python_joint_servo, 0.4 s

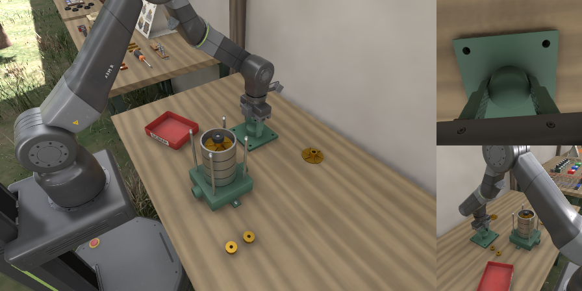R joints -2 55 73 0 51 1, 638 -47 30, 0 0 -100, 2 -100 0, 52. Torso joints 433. Camera 206 -574 604, 34 63 -70, 86 -51 -4
arm.servo_j([-0.029, 0.965, 1.282, 0.005, 0.894, 0.010])
arm.gripper.move(0.052)
torso.move(0.433)

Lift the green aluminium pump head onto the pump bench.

arm.servo_j([-0.031, 0.973, 1.280, 0.002, 0.889, 0.013])
arm.gripper.move(0.074)
